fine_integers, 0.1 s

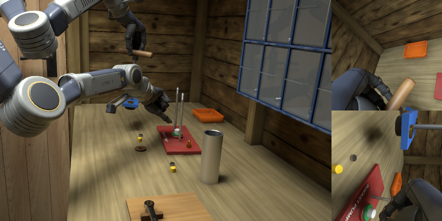R 600 96 82, 72 -3 -70, 2 100 -2, 0, tips 14 43 124, 18 51 126, 6 45 63, -10 43 56, -22 42 51. L 496 234 285, 0 0 -100, -71 -71 0, 19, tips 15 -25 124, 22 -64 125, 2 -54 126, -13 -54 122, -28 -57 109. Base. Camera 430 -816 377, 17 95 -27, 99 -16 5
59993,9606,8166,141,23418,-402,0,1352,4298,12363,1799,5110,12565,604,4503,6270,-1045,4264,5593,-2221,4175,5084,49604,23416,28522,-29002,12045,-24,1857,1531,-2545,12434,2156,-6420,12479,231,-5384,12606,-1269,-5410,12172,-2776,-5657,10912,0,0,0

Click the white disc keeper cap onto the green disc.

59814,9597,8296,124,23442,-450,0,1673,5523,11910,1930,3615,11969,604,4505,6262,-1065,4229,5629,-2184,4181,5140,49850,23560,28389,-29010,12042,4,362,1353,-3709,12153,2073,-6208,12381,431,-4287,12008,-1270,-5443,12171,-2768,-5653,10913,-5,-1,2
